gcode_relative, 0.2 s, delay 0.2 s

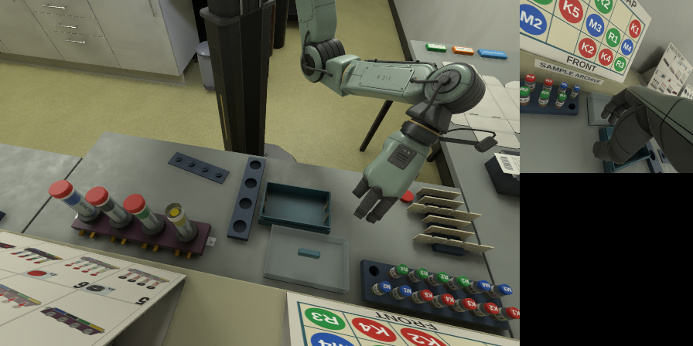R 597 -279 144, 0 -1 -100, -2 -100 1, 49, tips 20 22 148, 31 90 150, 8 90 150, -13 49 80. Base. Camera 572 -648 622, -38 43 -82, 73 68 2

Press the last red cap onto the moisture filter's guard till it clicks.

G91 G1 X16.5 Y42.3 Z-15.2 A-0.2 B0.3 C-1.5 S49.5
